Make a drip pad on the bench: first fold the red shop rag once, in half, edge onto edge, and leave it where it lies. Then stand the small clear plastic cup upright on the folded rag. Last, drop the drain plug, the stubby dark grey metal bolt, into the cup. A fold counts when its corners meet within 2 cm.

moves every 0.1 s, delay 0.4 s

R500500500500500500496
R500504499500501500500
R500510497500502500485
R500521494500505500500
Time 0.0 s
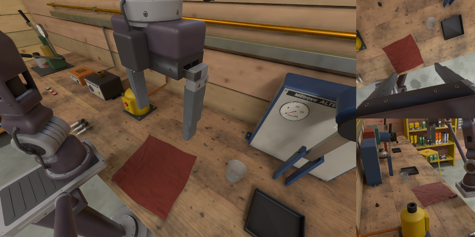C543 R493546290500600500575500434110e432488301

R501533491500508500471
R501543488500510500500
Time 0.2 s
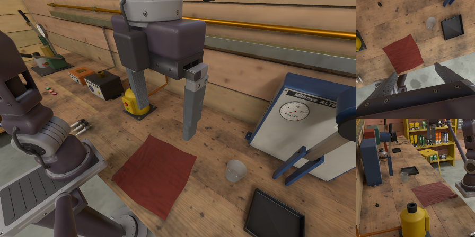C543 R493546290500600500575500433110e432488301

R501548486500511500486
R501551485500512500500
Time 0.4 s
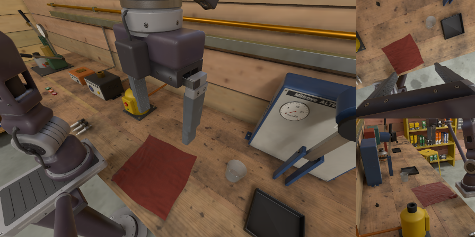C543 R493549290500600500573500432100e432488301

R501552485500513499486
R500551485499513499500
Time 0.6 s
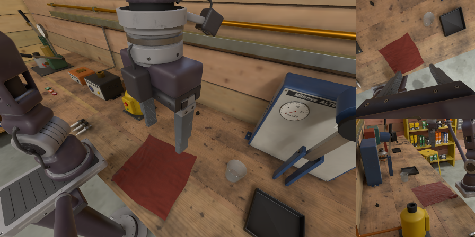C543 R493558287500600500569500427081e432488300

R500552485499512500486
R501552484500512500500
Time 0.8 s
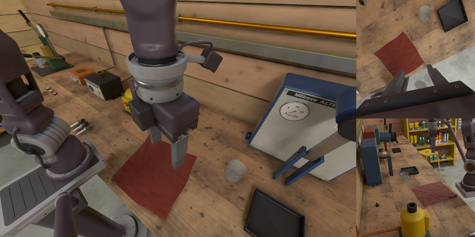C543 R493568284499600500562501422067e434488300

R502552484500512499488
R501549486499512499500
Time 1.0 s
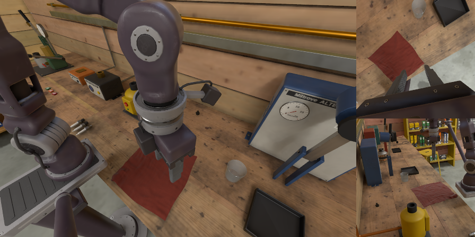C543 R493582280500600500552500415053e440490299

R501544487499511500496
R501535490500508500500
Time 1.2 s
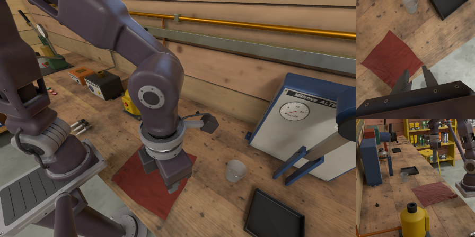C543 R493591278499600500547501412039e443491299

R501524493500506499500
R500512496e510507502
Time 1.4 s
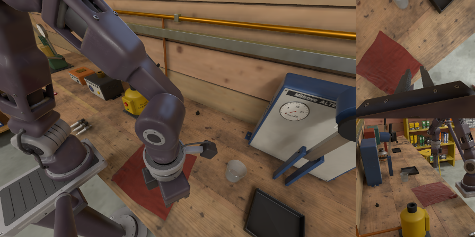C543 R494602275500600501538501408027e450494297

R500504498e505503504
Re501501502
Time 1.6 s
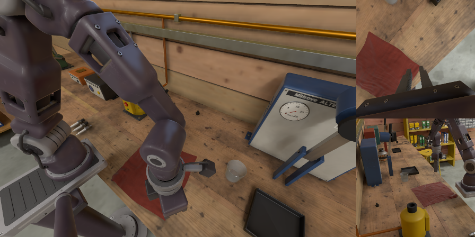C543 R494611272499600500531500405023e457498296

hold
hold
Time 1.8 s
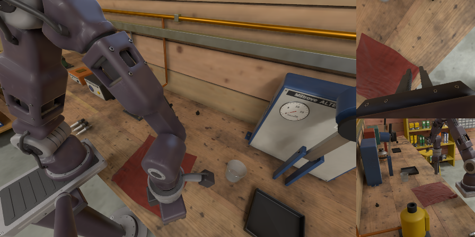C543 R494616271500600500528500404023e461501294

R498503499
R496508498
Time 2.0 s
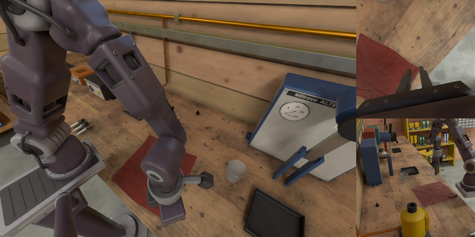C543 R494616271500600500528500404023e462502295

R493517496500500501500
R490525494500499501500
R490525495
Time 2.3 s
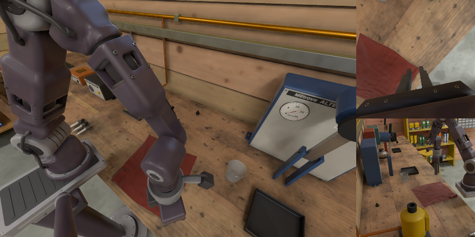C543 R494616271500600500528500404023e462502295

R493521496e513512497
R496517498
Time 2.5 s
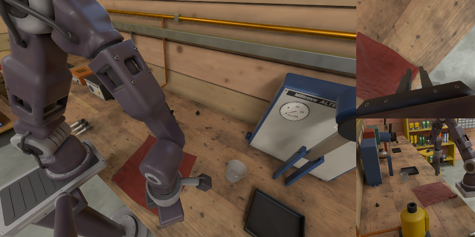C543 R493619270500600500528500404023e463502294

R497515499
R498514499
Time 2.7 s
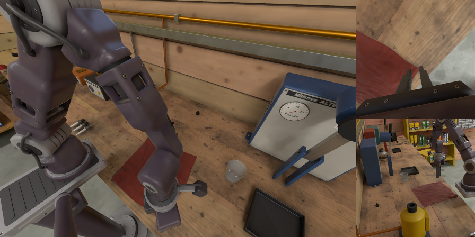C543 R490624269499600500528500404023e466505293

R499512499
R500508500
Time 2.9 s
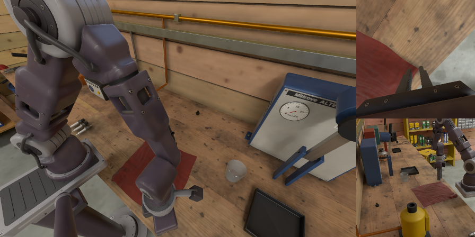C543 R489629268500600500528500404023e470508291

hold
R500501500
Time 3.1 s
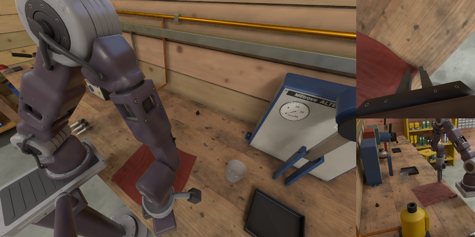C543 R489632268499600500529500404023e471509291

hold
hold
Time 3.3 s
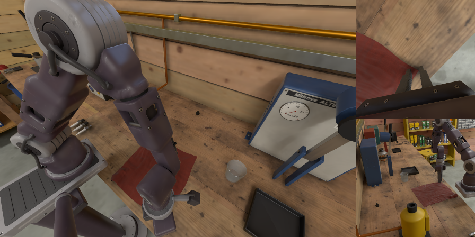C543 R489634268499600500529500404023e473511289

hold
hold
R500501500
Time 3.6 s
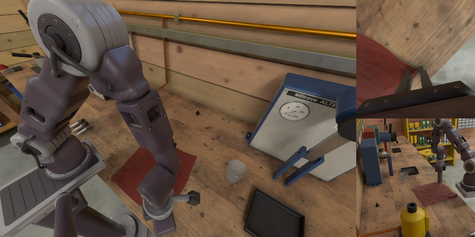C543 R489634268499600500529500404023e473512289

R500502500
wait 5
R500503500
R500502501499500500493
R499502502
R499502504500500500486
R499502504
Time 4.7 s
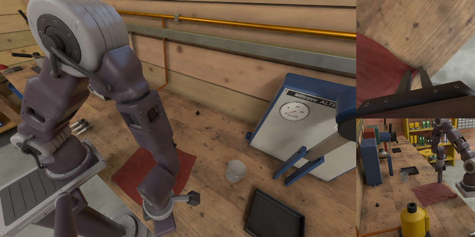C543 R489634268499600500529501404023e473512289

R499502505500500500495
R498502505
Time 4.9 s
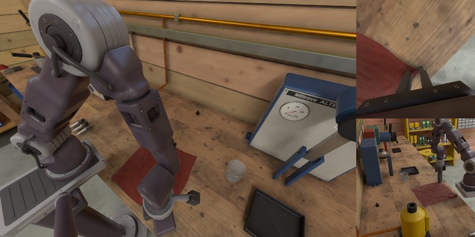C543 R489634268500600500529500404022e473512289

R498502504
R499502503
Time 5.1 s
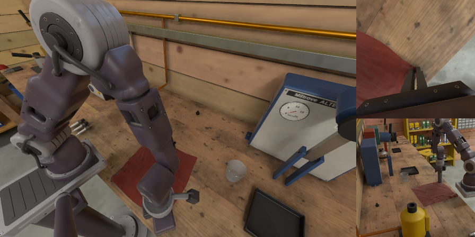C543 R488634269500600500529500404008e473512290

hold
hold
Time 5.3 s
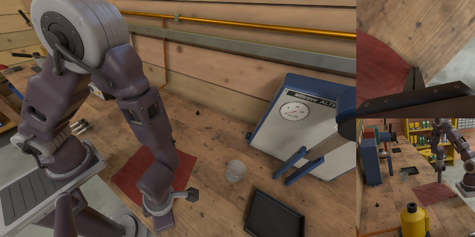C543 R488634270500600500529500404002e473511291

R500499501
R502496503500502501500
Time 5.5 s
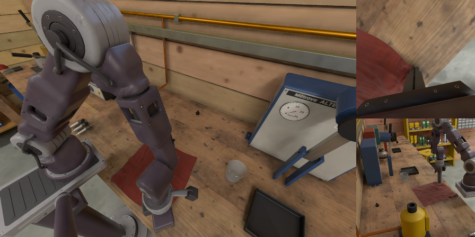C543 R488634270500600500529500404002e473511291

R504492507499504501500
R508482515499509502500
R512474522499513503500
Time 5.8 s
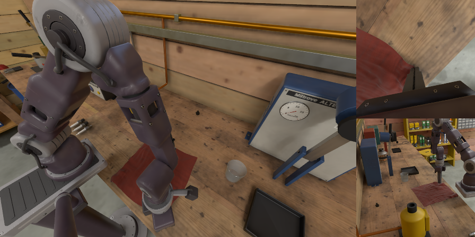C543 R488634270500600500529500404002e473511291

R513475524498516504500
R512480523497517504500
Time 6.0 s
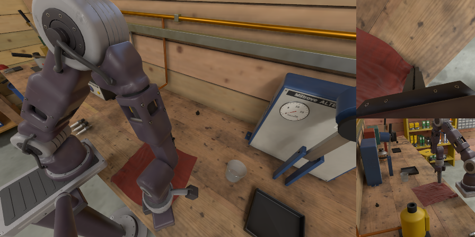C543 R488634271499600500528500404002e473511292

R511486520496518504500
R510490518496518504500
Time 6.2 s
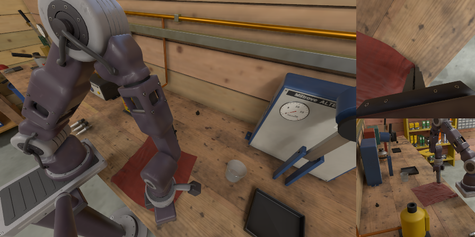C543 R490630274498600499522499402002e472509297

R510493518497518504500
R511494520497518504500
